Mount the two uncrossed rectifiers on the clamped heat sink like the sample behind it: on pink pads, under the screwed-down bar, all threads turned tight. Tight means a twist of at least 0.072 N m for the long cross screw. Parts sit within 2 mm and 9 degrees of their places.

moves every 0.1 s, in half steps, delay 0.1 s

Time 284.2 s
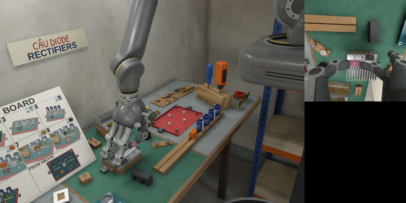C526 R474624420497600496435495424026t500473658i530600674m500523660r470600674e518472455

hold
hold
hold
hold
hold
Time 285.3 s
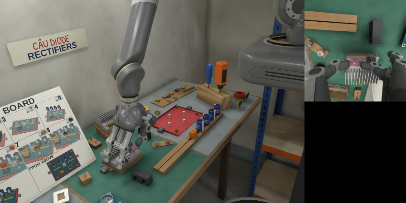C526 R474628420497600496437495422026t500473658i530600674m500523660r470600674e516474455

R500510500
R500506500
R500504500
R500504500
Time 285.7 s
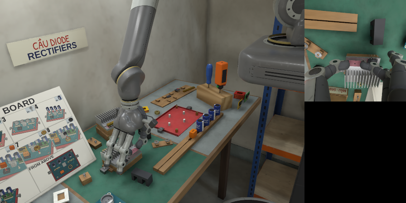C526 R474630420497600496438495422026t500473658i530600674m500523660r470600674e515476454

R501504502
hold
hold
hold
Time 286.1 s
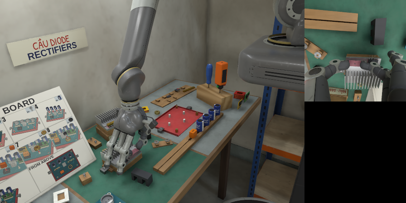C526 R474631420496600496438495422026t500473658i530600674m500523660r470600674e515476454

R500504500
R500508500
R500508500
R501506502
R501504502
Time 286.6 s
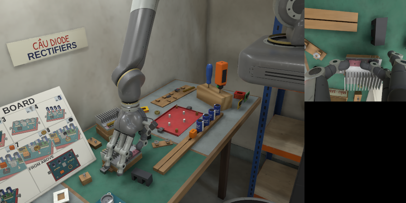C526 R474632420497600496438495422026t500473658i530600674m500523660r470600674e515477454

hold
R500502500
hold
hold
hold
